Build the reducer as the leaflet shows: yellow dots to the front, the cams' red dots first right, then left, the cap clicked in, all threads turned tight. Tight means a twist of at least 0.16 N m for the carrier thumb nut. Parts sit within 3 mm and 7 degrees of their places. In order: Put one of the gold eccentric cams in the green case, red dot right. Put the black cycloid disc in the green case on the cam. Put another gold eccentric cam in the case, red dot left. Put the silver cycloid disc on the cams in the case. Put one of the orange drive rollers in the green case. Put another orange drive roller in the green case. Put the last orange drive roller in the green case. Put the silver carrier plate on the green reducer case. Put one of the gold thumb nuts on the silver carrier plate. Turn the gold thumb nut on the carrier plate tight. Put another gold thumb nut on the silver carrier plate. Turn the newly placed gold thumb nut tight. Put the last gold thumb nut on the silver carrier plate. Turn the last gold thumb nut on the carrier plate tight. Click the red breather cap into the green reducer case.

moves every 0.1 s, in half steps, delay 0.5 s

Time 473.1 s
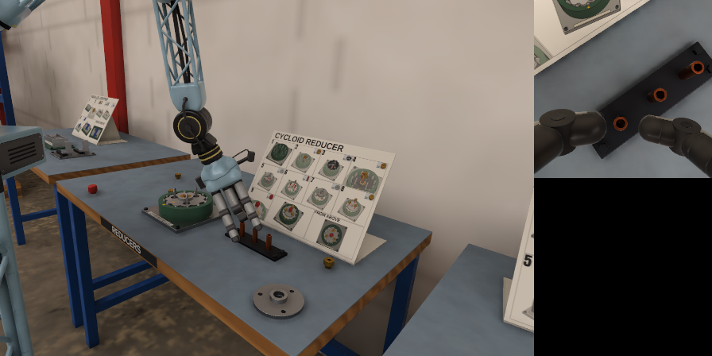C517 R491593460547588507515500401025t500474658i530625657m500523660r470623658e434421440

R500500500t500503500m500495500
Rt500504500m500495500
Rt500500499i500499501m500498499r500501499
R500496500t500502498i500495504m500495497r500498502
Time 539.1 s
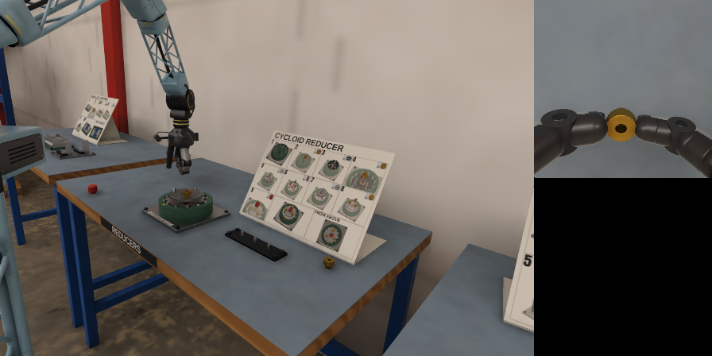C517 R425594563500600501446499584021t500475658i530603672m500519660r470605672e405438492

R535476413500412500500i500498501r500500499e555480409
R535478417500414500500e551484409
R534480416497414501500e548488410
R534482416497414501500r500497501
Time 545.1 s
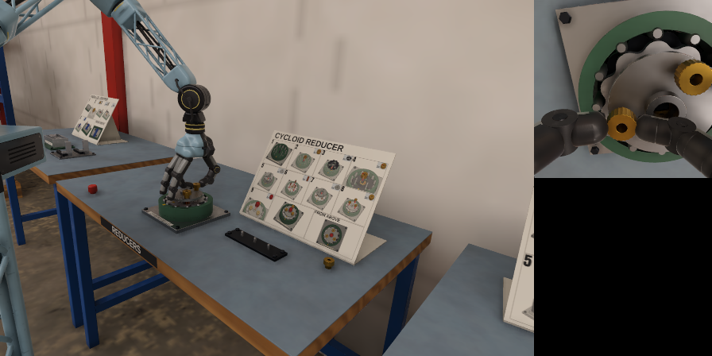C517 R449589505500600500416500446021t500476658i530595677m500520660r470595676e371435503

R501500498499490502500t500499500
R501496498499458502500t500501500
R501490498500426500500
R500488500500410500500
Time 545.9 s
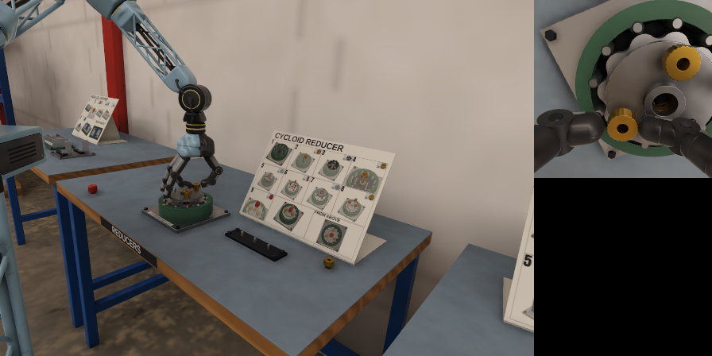C517 R449589505500600500411500454026t500473657i530595677m500523660r470596676e369438505

R500498500500404500500i500514491r500518488
R501498498499402502500i500512491r500512491
R500500500499402502500i500511491r500508494
R500500500502400501500i500508493r500505496
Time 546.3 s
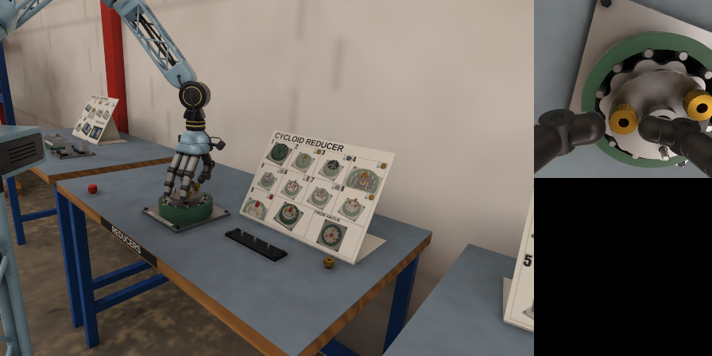C517 R449587505500600500463500407026t500474657i530599675m500523660r470599674e375430498

R500500500502398501500
R499498497500396500500r500501499
R497500501499394502500
R500500500499392502500i500501499
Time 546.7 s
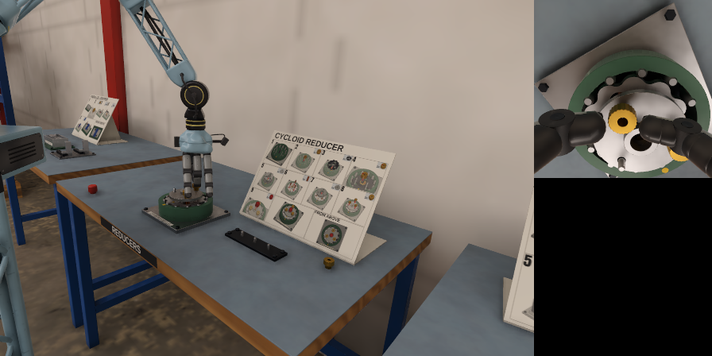C517 R450586504500600499535499406026t500474657i530618663m500524660r470620661e383424490

R501500498501390503500r500502498
R500498500502390501500
R500498500502388501500
R498500499499386502500
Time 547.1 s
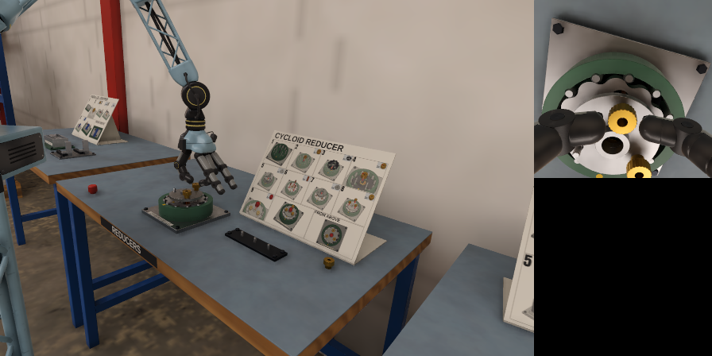C517 R449586505501600500591499458026t500474657i530624658m500524660r470623658e392420482

R501500498499386502500r500503497
R500500500502384501500
R500500500502382501500
R501500498499382502500
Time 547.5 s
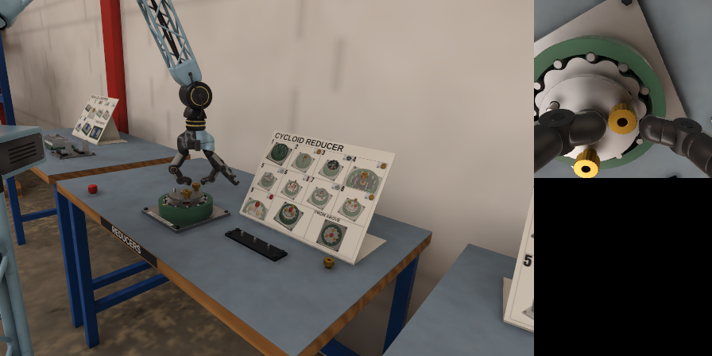C517 R449586505501600500592499539026t500474657i530625657m500524660r470623659e401417474

R500500500499384502500
R500500500502384501500
R501500498502386501500
R501500498501388503500
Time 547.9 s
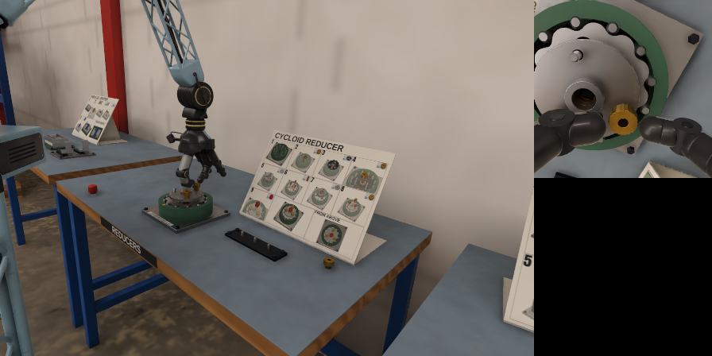C517 R449587505500600500528500596026t500474657i530625657m500524660r470622659e410416466

R500500500499388502500
R500500500500388500500
R497500501502392501500
R500500500502394501500t500502500m500498500r500502498
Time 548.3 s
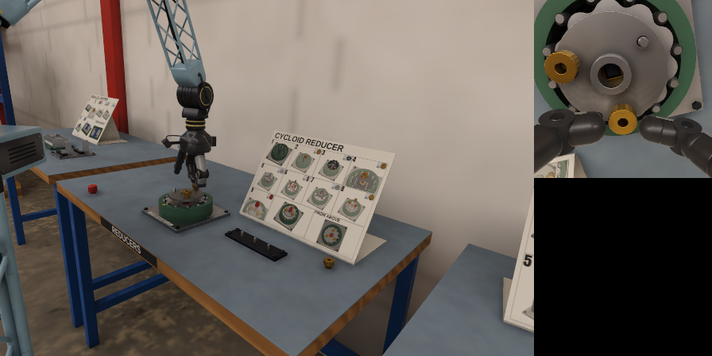C517 R449586505500600500443500582026t500474657i530625657m500524660r470622659e419417457

R501500498502396501500t500505500m500495500
R500500500500398500500
R500500500500428500500t500504500m500495500r500503497
R499500502500470500500t500503500m500495500
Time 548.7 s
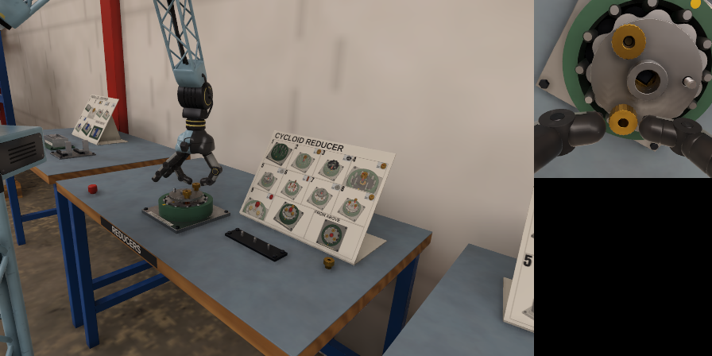C517 R449586505500600499401501511026t500474657i530625657m500524660r470622659e428419449

Rt500499500m500498499
Rt500506496i500495504m500487493r500501499
R500502500t500512492i500493506m500478486r500497502
R500502500500532500500t500516491i500493506m500473483r500494505
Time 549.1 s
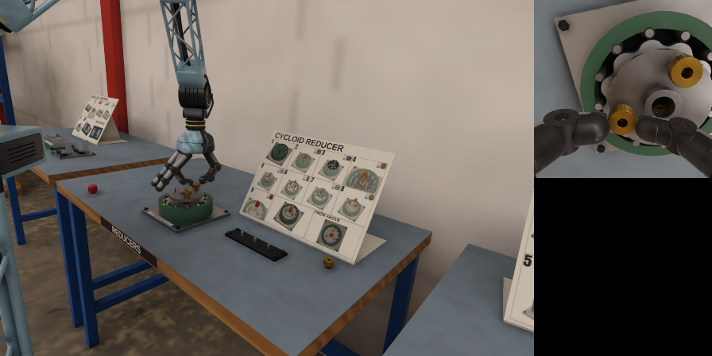C517 R450586505501600500420500439019t500477658i530625657m500520660r470621660e436423440

R500500500500574500500i500492506r500493505
R500500500500600500500t500517490i500492506m500472482r500495504
R500502500500606500500i500492506r500495503
R500502500500608500500i500492505r500494504
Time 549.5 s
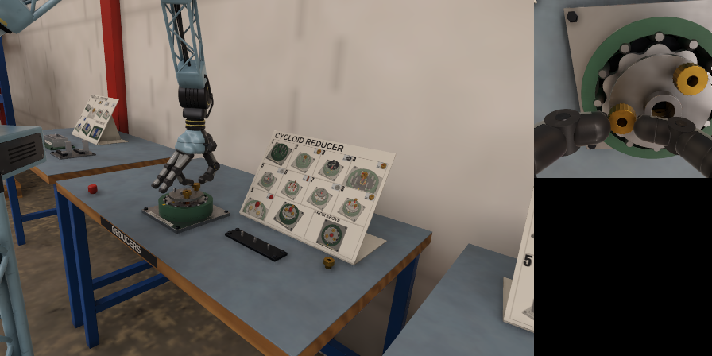C517 R449586505501600500424500435018t500478658i530623658m500519660r470620661e438424438

R500502500500608500500i500492505
R500502500500608500500i500492505r500494503
R500502500498610499500i500492505
R501502498498612499500i500492504r500496502
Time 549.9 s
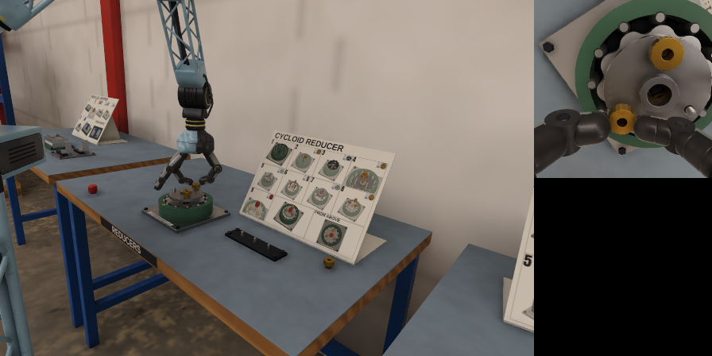C517 R449586505500600500401500485018t500478658i530613666m500519660r470612668e433421443

R501502498500614500500r500495503
R501502498500616500500i500496502r500494503
R501502498498618499500i500496501r500496502
R501502498498618499500
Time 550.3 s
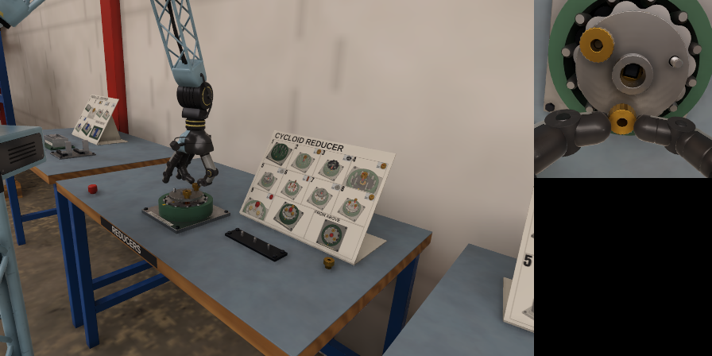C517 R449586505500600500421500562018t500478658i530604672m500519660r470604672e424418452

R501502498500618500500t500517490i500498501r500498501
R499502497500618500500
R499502497498618499500
R499502497498618499500
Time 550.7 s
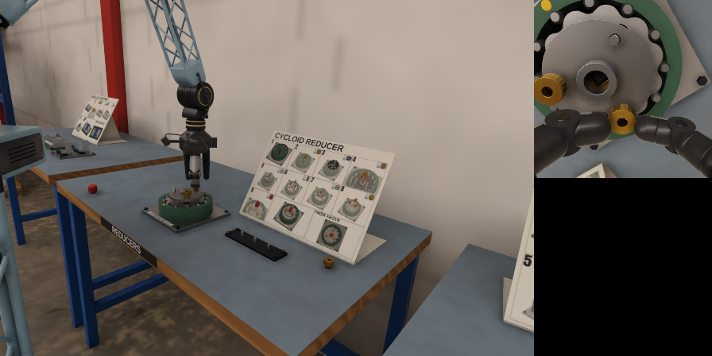C517 R449586505500600500496500600018t500478658i530597675m500519660r470599675e415417460

R499502497498616499500
R499502497498614499500
R498502499499612497500
R498502499499608497500
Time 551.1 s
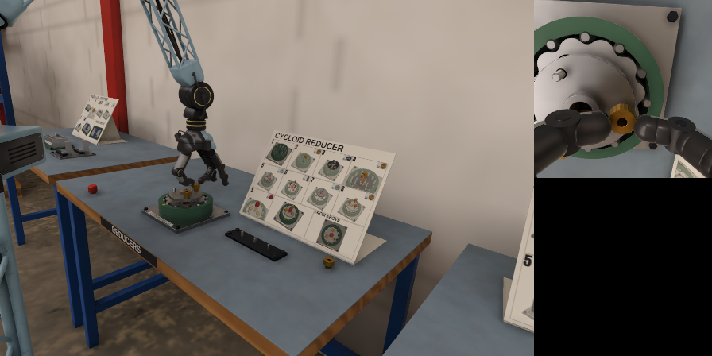C517 R450586505500600500576500565018t500478658i530595676m500519660r470597676e407417469

R498502499500606500500
R498502499500604500500
R498502499498602499500
R497502501498600499500
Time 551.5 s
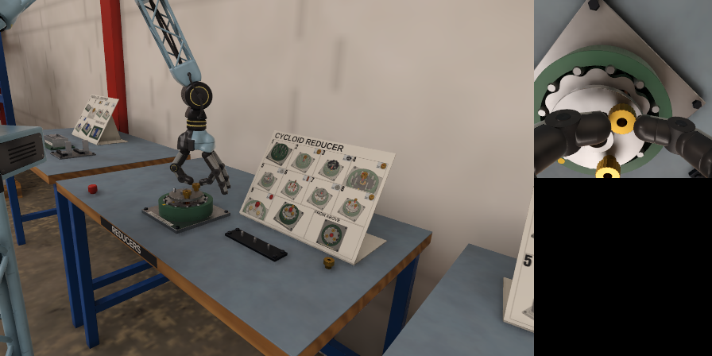C517 R450587505500600500599500484018t500478658i530595676m500519660r470596676e397419478

R497500501498598499500
R499500502498596499500
R499502502498596499500
R499502502500594500500
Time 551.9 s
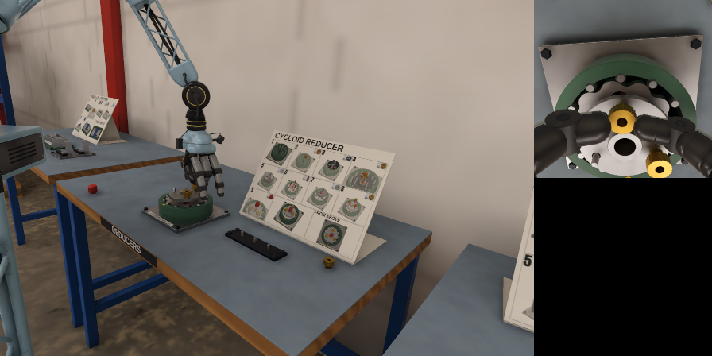C517 R450587504500600500557501418018t500478658i530595676m500519660r470596676e389422486

R499500502500592500500
R499500502498590499500t500514492m500475485
R499500502498590499500t500506497m500489495
R501502503500590500500t500499500m500499500
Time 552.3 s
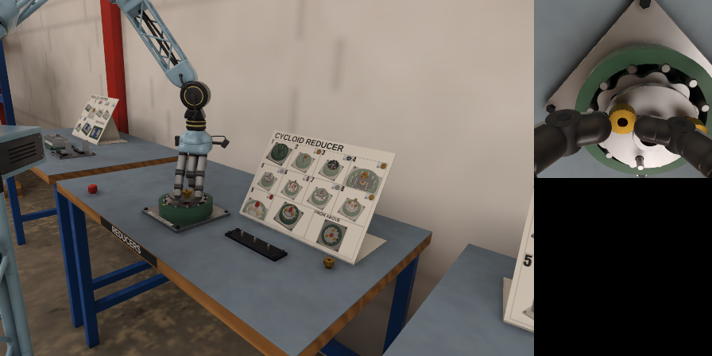C517 R450587504500600500486500401018t500478658i530595676m500519661r470596676e379427494

R501502503500580500500m500501500
R501502503498546499500
Rt500498500m500501500
R501500498500500500500t500497500m500503500
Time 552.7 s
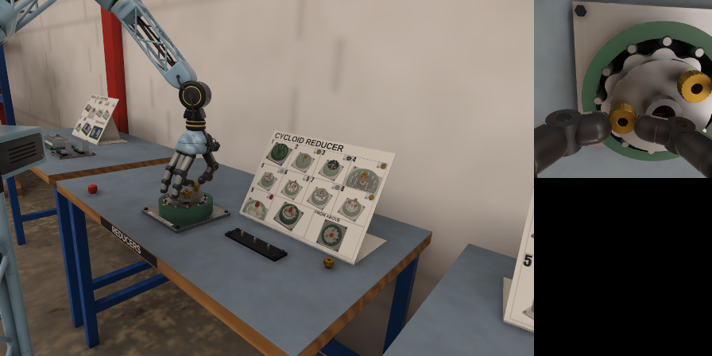C517 R449587504500600500426500433017t500478658i530595676m500519661r470596676e372433501

Rt500495500m500505500
Rt500496500i500502499r500502499
R500500500500490500500t500498500i500516492m500502500r500515492
R500500500500458500500i500520488r500520487
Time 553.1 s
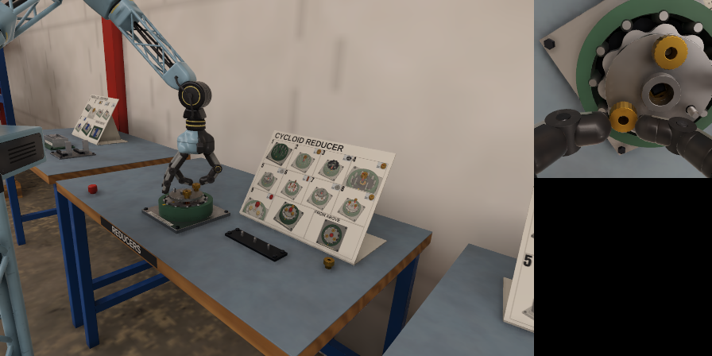C517 R449587505500600500404500474019t500478658i530595676m500520661r470596676e366438505

R500500500500426500500i500521486m500499499r500520487
R500500500500412500500i500514489r500515489
R498500499500408500500i500511491r500510492
R498498499500408500500i500507494r500505495
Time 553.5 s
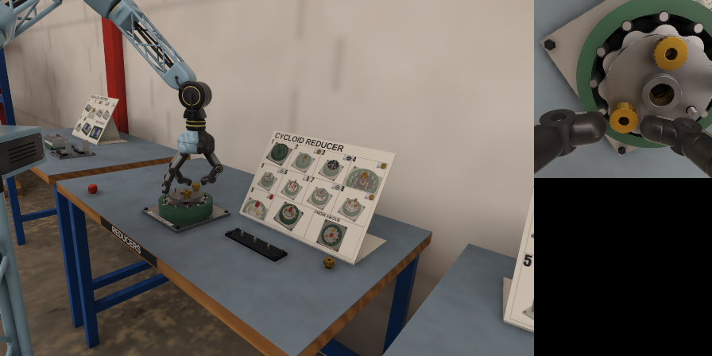C517 R449587505500600500404500473027t500474658i530596676m500525661r470597676e366438505

R501498498500408500500r500504496
R500500500500408500500
R500500500499406502500
R498500499499404502500i500501499
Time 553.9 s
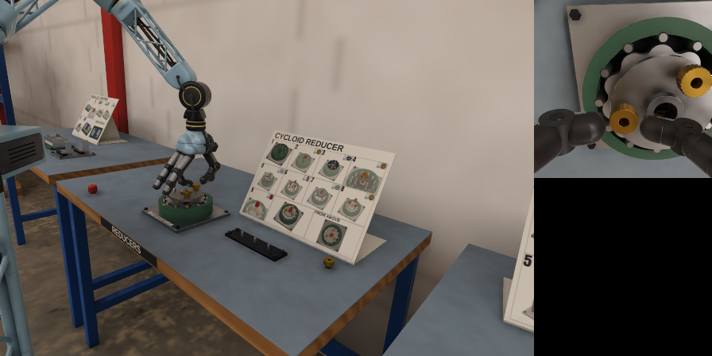C517 R450587505500600500432500427027t500474658i530619662m500524660r470621661e371433501

R500498500502404501500
R500498500502402501500r500505496
R500500500500400500500
R498500499500396500500
